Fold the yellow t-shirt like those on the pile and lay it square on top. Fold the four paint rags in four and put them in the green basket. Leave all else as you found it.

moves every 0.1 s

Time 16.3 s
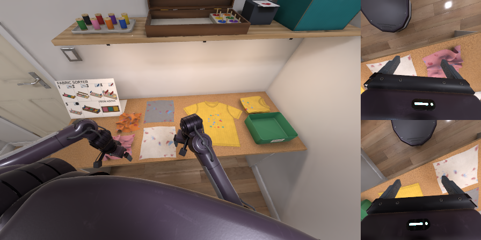C553 R515644316500600500404500527110e555621241 L422667313500600500404500527110e381571258

R501499499 L501499499
B502498501
B506492505
R501500499 L501499499 B512484509
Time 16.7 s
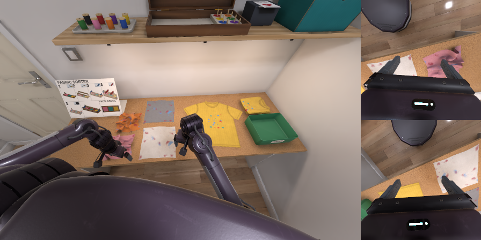C553 R516644316500600500404500527110e556621241 L423667313501600500404501526110e382571259

B518476513
B523469517
B528463521
B532458524
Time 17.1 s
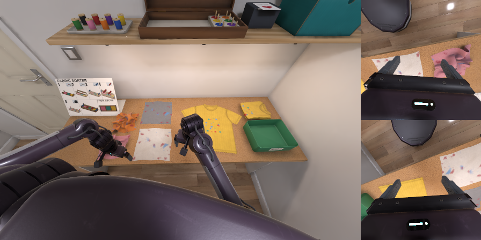C553 R516644316500600500404500527110e556621241 L423666313500600500404500527110e382571259

B536454527
B538451529
B540449530
B541447530
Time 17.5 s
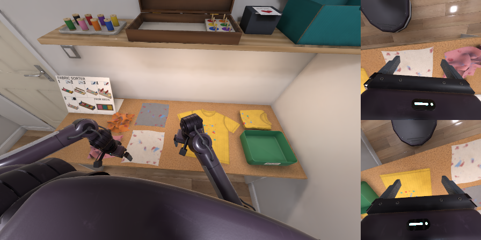C553 R516644316500600500404500527110e552621239 L423667313500600500404500527110e378571258

B541447530
B539449530
B537451529
B535454527
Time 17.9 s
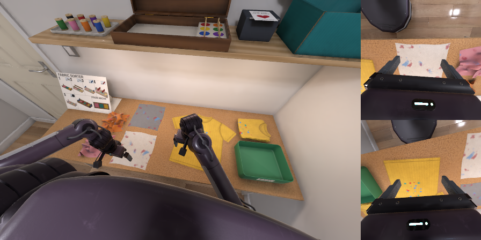C553 R515644316500600500404500527110e551621239 L422666313500600500404500527110e377571258

B532459524
B527465520
B522471517
B517477513
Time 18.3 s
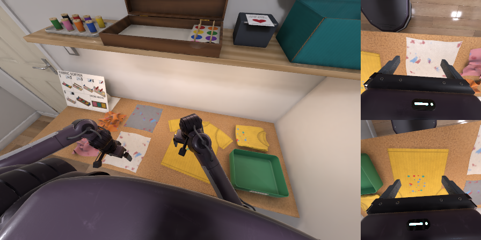C553 R515644316500600500404500527110e552621239 L421666313500600500404500527110e378571257

B512484509
B506492505
hold
hold
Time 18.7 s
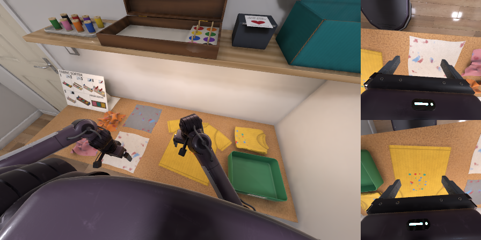C553 R515644316500600500404500527110e554621241 L422666313500600500404500527110e380571257

hold
hold
hold
hold
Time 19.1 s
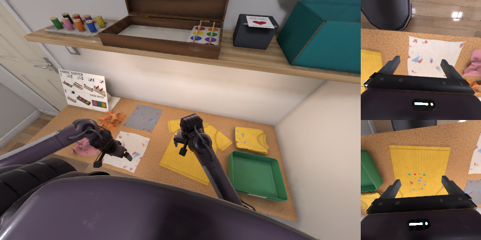C553 R516644316500600500404500527110e555621241 L422666313500600500404500526110e381571258

hold
hold
L500499499
R502499499500501500500 L503498500501501500500
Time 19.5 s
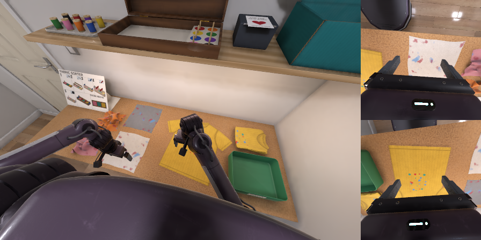C553 R515644316500600500404500527110e555621241 L423666313500600500404500527110e381571258

R505499499501502500496 L506496501501502500496
R508498500502504501500 L510494503501504501500
R510497500502505501490 L515492505502507501490
R513496500503507501500 L520489508503509501500
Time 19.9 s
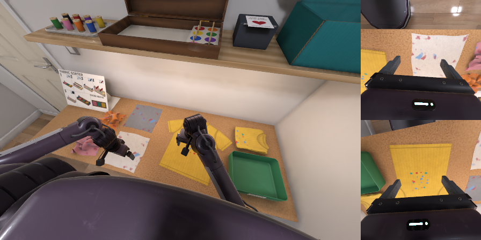C553 R519643316499600502406498533103e556621240 L428664315499600502406499535101e381570261

R516495501504510501484 L524487510504511501486
R519494501504511501500 L528485512504513501500
R520494501504512501493 L531484513504514501493e507507525
R520494501505512500500 L531484514505514502500e510513524
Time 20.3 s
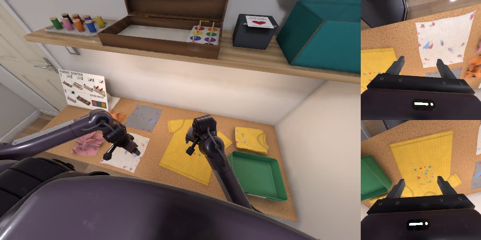C553 R527641317499600509413495549087e561622237 L440658321498600509415494552086e383570272

R520494501505512501493 L531484514505514502494e512518522
R520494501505512501500 L531483514505514501500e514518522
R520494501504512501494 L531483513504514501493e514510527
R519494501504511501500 L530485512504514501500e513499531
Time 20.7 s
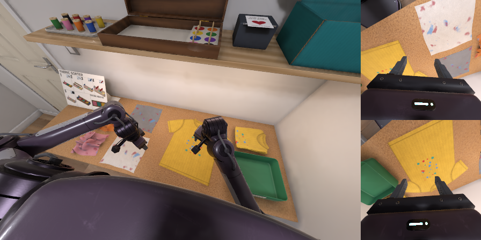C553 R535639318500599516424489564074e567622234 L453651327499599516429488569073e388577282

R518495501504510501493 L528485513505513501493e512491532
R519495501504511501500 L528485513504513501500e513488533
R520494501505512501493 L530484513504513501494e516487534
R520494501505512501500 L531483513505514501500e518486532
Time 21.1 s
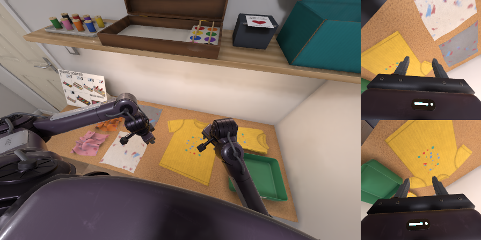C553 R544636319502597523436483575060e571622231 L466644333501597523444482581061e394572297

R520494501505512500494 L531483513505514502493e520487531
R520494501504512500500 L531483514505514502500e521488529
R520494502505512501494 L531483514505515501495e521488525
R520494502505511501500 L530484512504514501500e521487523
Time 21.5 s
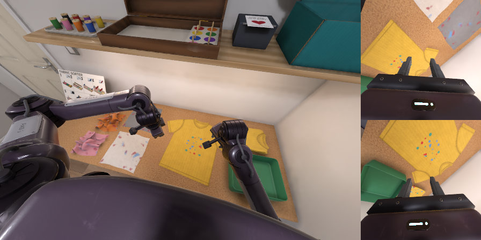C553 R552634320505596529451477584048e576621229 L479637339505596529464475590049e403566309

R518494501504510501497 L528486511504512501496e520486521
R515495500503509501500 L524488510504511501500e517485517
R512496500503508501500 L519490507503509501500e513487513
R508497500502505500500 L513492505502506500500e511490508
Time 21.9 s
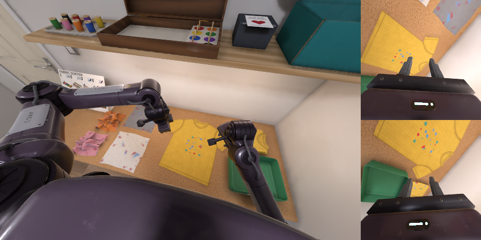C553 R558632321508594533463473589045e579620227 L489633344508594533479470593045e410560316

R505498499501503500500 L508495502501503500500e506491506
L504497500501502500500
hold
L500499499500500500500
R501500499
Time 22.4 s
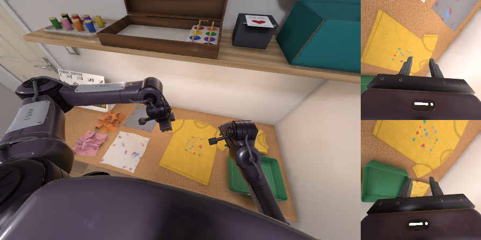C553 R559631321509594533464472589045e580620227 L490632344509594533481469593045e412557318

R501500499
hold
hold
R500499498
R500499497 L500498497
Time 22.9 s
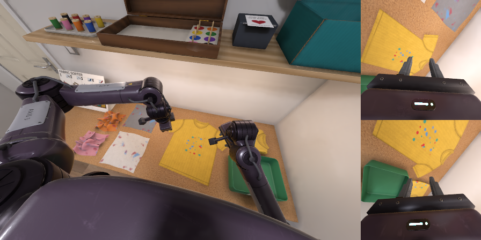C553 R559631321509594533464472589045e580620227 L490632344509594533481469593045e412557318

hold
hold
hold
L501500499
R500502499 L501503499
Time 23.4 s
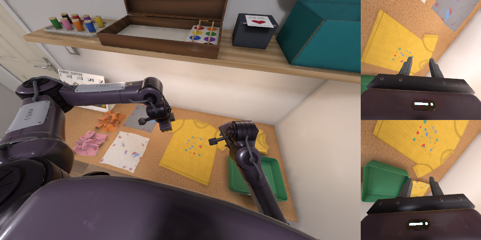C553 R559632321509594533464472589045e580620227 L490632344509594533481469593045e412557318

R500507499e499507501 L500508499e501509500
R500513499e500515502 L500513499e500515500
R500518499e499520502 L500517499e501519501
R501522499e499521500 L501521499e501521500
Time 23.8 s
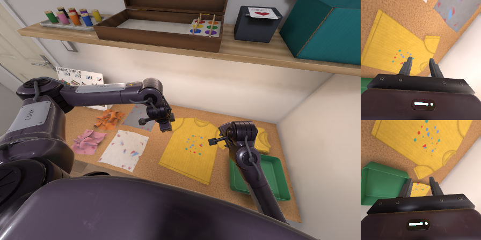C553 R559632321509594533464472589045e580620227 L490632344509594533481469593045e412557318

R501526499e498521497 L501525498e501523500
R500523498e498520499 L500522498e501522500
R500519498e499520501 L500519499e500520500
R500518499e499520502 L500519499e500520500
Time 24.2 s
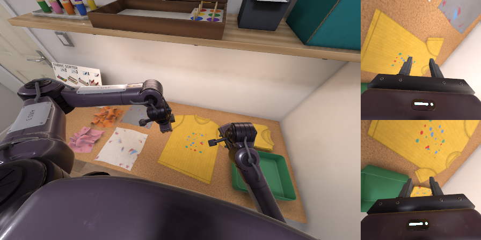C553 R559634321509594533464472589045e580619226 L490634344509594533481469593045e412557318

R500517499e499520502 L500518499e501519501
R500518499e499520502 L501518499e501520501
R500518499e499520502 L501518499e501520501
R501519499e499520501 L500519499e501520500
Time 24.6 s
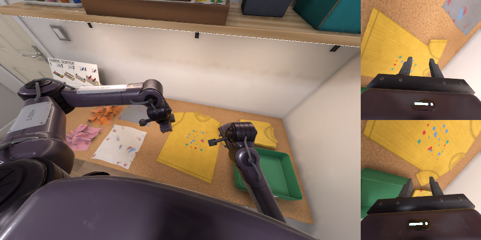C553 R559633321509594533464472589045e580619226 L490634344509594533481469593045e412557318

R501519499e499520501 L500518499e500519500
R500519499e499520501 L500518499e501520500
R500518499e499520502 L500517499e501519501
R500518499e499520501 L500518499e501519501
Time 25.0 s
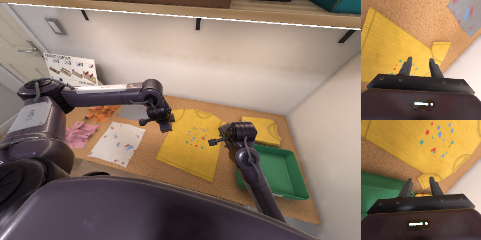C553 R559633321509594533464472589045e580619226 L490633344509594533481469593045e412557318

R500518499e499520501 L501519498e501520500
R500519499e498520500 L501519498e501520500
R500518499e499520501 L500517499e501519500
R500518499e499520501 L500518499e500519500
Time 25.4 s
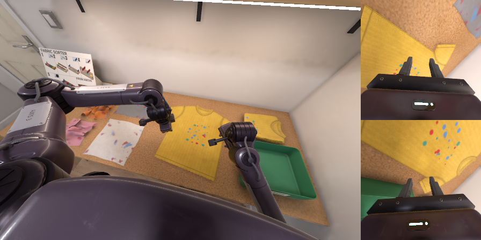C553 R559633321509594533464472589045e580620226 L490633344509594533481469593045e412558318

R500519499e499520501 L500519499e501519500
R500518499e499520501 L500518499e501519501
R500514499e500520503 L501514499e501518501
R501509499e500516504 L501508499e501514501
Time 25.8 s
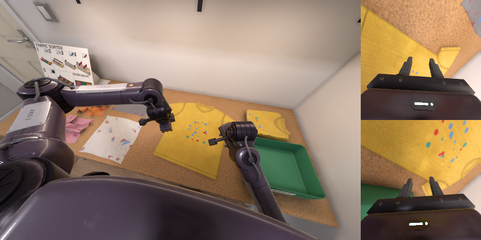C553 R559632321509594533464472589045e580619226 L490632344509594533481469593045e412557318

Re499508502 L500503499
hold
hold
hold
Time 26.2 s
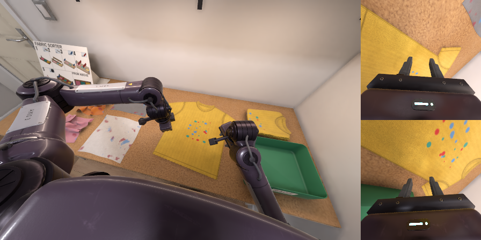C553 R559632321509594533464472589045e580620227 L490632344509594533481469593045e412557318

R500501499
hold
B505501500
B515503500
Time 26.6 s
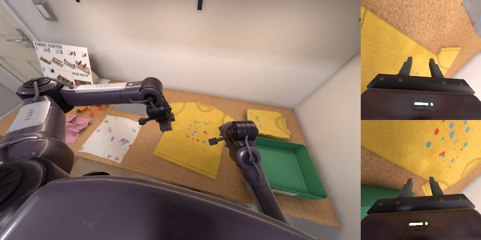C553 R559632321509594533464472589045e580620228 L490631345509594533481469593045e412557319

B522505499
B519504499
B509502500
hold
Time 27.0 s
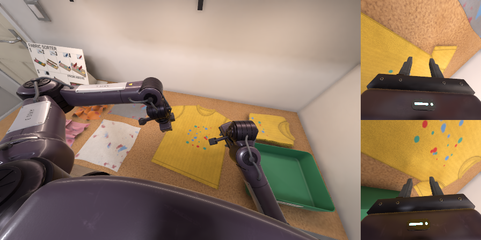C553 R559632320509594532464473589045e580620224 L490632343509594532481470593045e412557316

hold
hold
hold
hold
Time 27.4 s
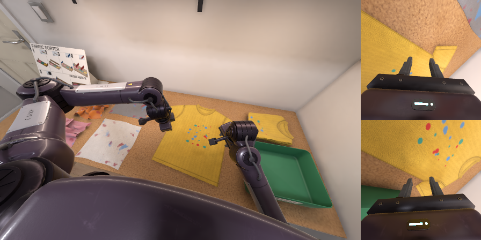C553 R559632321509594533464472589045e580620227 L490632345509594533481469593045e412557318

hold
hold
hold
hold
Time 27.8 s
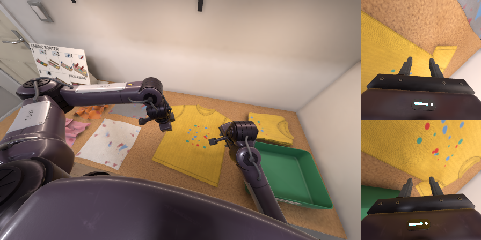C553 R559632321509594533464472589045e580620227 L490632344509594533481469593045e412557318

R501500501500501500500 L502499501500501500500
R502500504499502501500 L503500504499502501500e504494504
R504499507498504502500 L505500507498503502500e508489507
R506499510498506502497 L508499511497505502500e512487508
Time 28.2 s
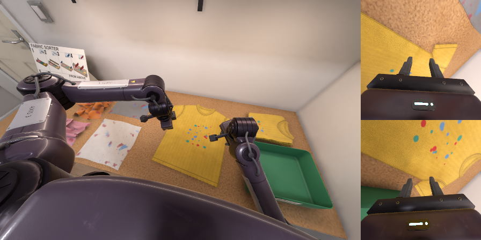C553 R561632323508595530469473591045e579621229 L492632347508595531485471594045e414555319

R507500514497509503500 L511499515497507502500e514486509
R508500518496511504500 L513500519496508503500e520486511
R510500522495512504500 L513501523495509504500e524484513
R512501524495513504500 L514500526495510504497e527487512
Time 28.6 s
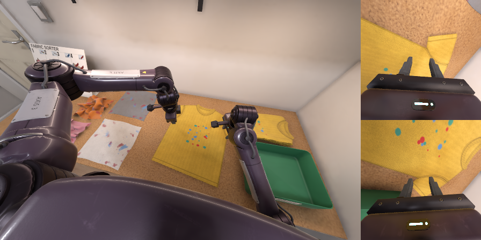C553 R564632332507597522486479597042e576620240 L498632356507597523499477597045e422548324

R511501525495513505500 L515500527495511504500e529493511
R511501525495513505500 L515501527494511504500e531496510
R511502525495513504500 L514502527494510504500
R511503526495513504500 L513503528495510503500
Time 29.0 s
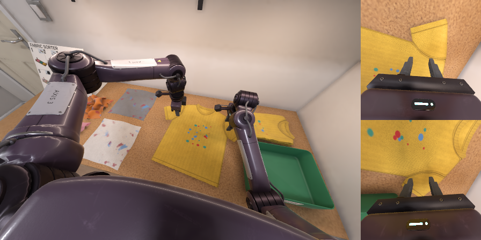C553 R569633344504599513508487599042e573616254 L504632369504599513516487598042e436545328

R510507527495514503500 L513507528495510502500e540496506
R510511527495514502500 L512511529495510502500e549497504
R510513526496513502500 L511512529496509502500
R508514524496511502500 L509514525496508502500
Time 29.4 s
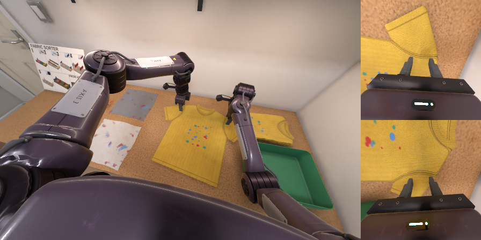C553 R574639356501600504528496596042e570609266 L509639382502600504531496595042e454546329

R506513520497509501500 L506513520496506502500
R505509515498507501500 L505510516498505501500
R504506509499505501500 L503506510499503501500
R502503504499503500500 L502502505500502501500
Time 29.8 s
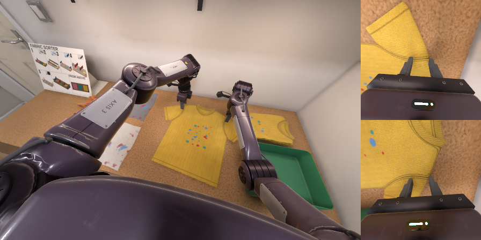C553 R576643362500600500538500593042e567604274 L512643388500600499538501593042e475553325

R500501501 L501499501
R500499500
L497499497
hold
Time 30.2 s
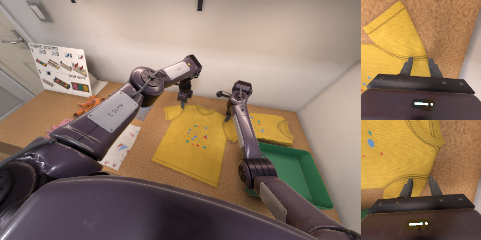C553 R576643363500600500538500592042e567603275 L512643389500600500538500592042e479554324

hold
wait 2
R499500498 L498501495
R499502497 L497502494
R499505496 L497505494
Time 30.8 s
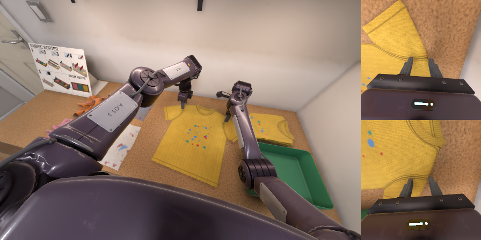C553 R576644362500600500538500593042e567603275 L512644389499600500538500592042e478555324

R499507496 L497507494
R499507496 L497507494
R499507497 L497505495
R499505499 L498504496
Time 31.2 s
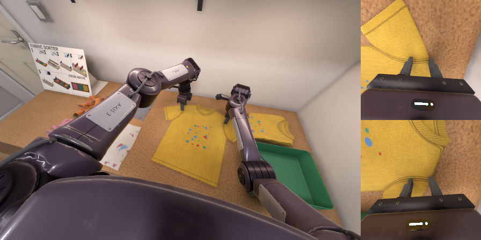C553 R575647361500600500538500593042e566604273 L512647388500600500538500592042e477556324

R500503499 L499504496
R500503499
L499503496
hold
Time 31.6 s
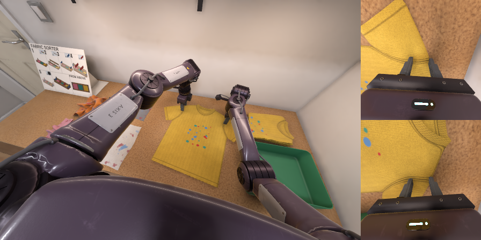C553 R575648362500600500538500593042e566604274 L512648389499600500538500592041e479557324

R500503499
hold
hold
R500503499501500500493 L499503496500500499493
hold
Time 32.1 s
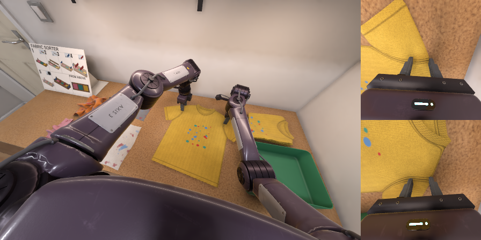C553 R575648362500600500538500593042e566604274 L512648389500600500538500592041e478557325

hold
R500503499500500500504 L499503496500500500504
hold
L499503498500500500500
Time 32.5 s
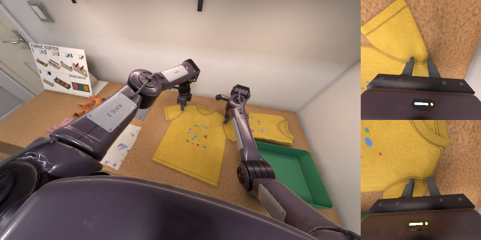C553 R575648362500600500538500593035e566604274 L512648388500600500538500592035e478557325

R500503499500500500493 L499503498500500500493
R500503499
R500503499501500500492
hold
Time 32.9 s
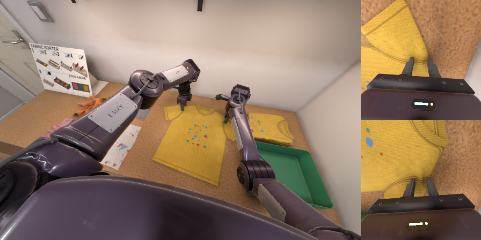C553 R575648362499600500538500593028e566604274 L512648388500600500538500592035e478557325

hold
L500503499501500500497
hold
hold
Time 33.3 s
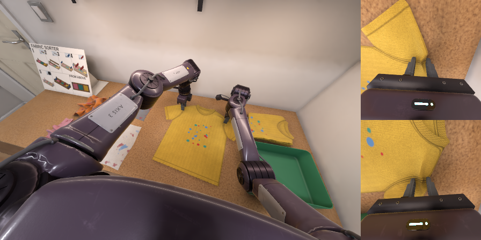C553 R575648362499600500538500593028e566604274 L512648388500600500538500593026e478557325

R500503500500500499493 L499503498500500500495
hold
R501503499500500500492 L499502499
hold
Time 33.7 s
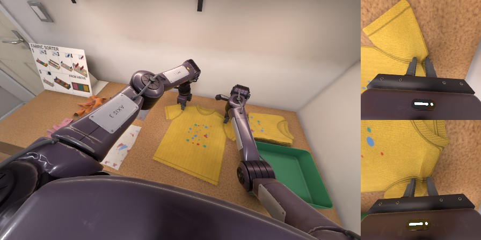C553 R575648362500600500538500593025e566604274 L512648388499600500538501592021e479557324

L499502498501500499497
L499502498501500499496
L499503498500500500500
R500503500500500500493 L499502499500500500496
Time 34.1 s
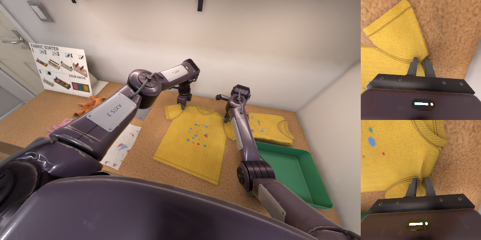C553 R576648362500600500538500593021e566604274 L512648388500600500538500592018e478557325

hold
hold
R501502499501500499494 L499502498501500500494
hold
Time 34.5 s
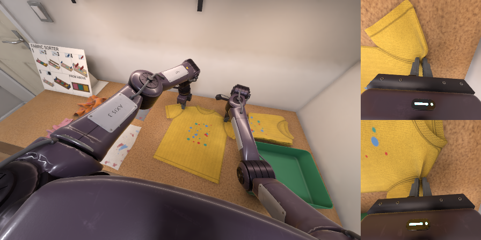C553 R575648362500600500538500593007e566604274 L512648388500600500538500592007e478557325

L499502498500500500500
hold
R501503499500500500495 L499502498500500500495
hold
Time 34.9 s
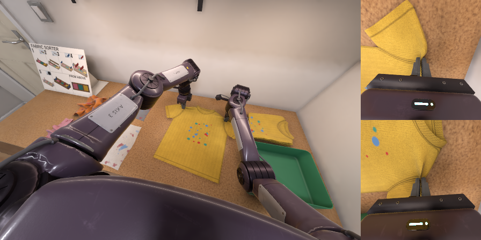C553 R575648362500600500538500593004e566604274 L512648388500600500538500592003e479557324

R500502499
hold
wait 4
R501501499 L499501497
R501496499e499491502 L499496497e501495499
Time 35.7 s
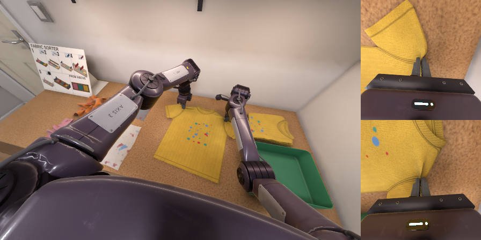C553 R575648362500600500538500593003e566604274 L512648388500600500538500592003e478557324

R501488499e499483502 L498487497e502488499
R500479499e499478502 L498478497e502482499
R500473498e500476503 L498473496e500478500
R500472498e501476504 L498472495e501478500
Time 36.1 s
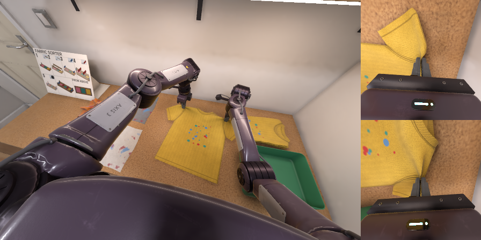C553 R575647361500600500538500593003e566606273 L512647388500600500538500592003e477557324

R500477499e500477504 L498477495e503482499
R500481499e499478503 L498481496e504484498
R500481499e499478503 L498481497e505484498
R500480499e499478503 L498480496e505484498
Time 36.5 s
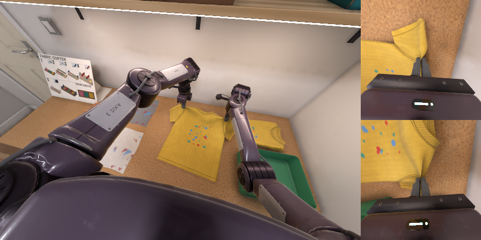C553 R575647361500600500538500593003e566606273 L512647388500600500538500592003e477557324

R500480498e499478503 L498479496e505484498
R500480498e499477503 L498480496e505484498
R500483499e498477503 L498483496e506486497
R500490499e497481503 L498489495e508492496
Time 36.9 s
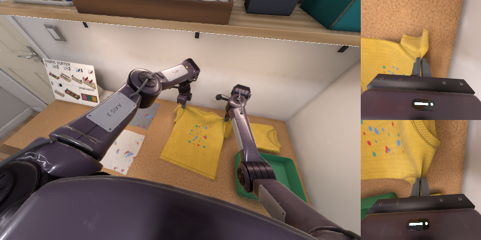C553 R575648361500600500538500593003e566606273 L512648388500600500538500592003e477557324

Re498490503 Le507499497
hold
hold
hold
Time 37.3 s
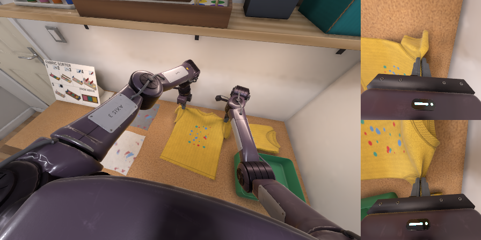C553 R575649361500600500538500593003e566605273 L512649388500600500538500592003e478557324

hold
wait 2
L498499496
hold
hold
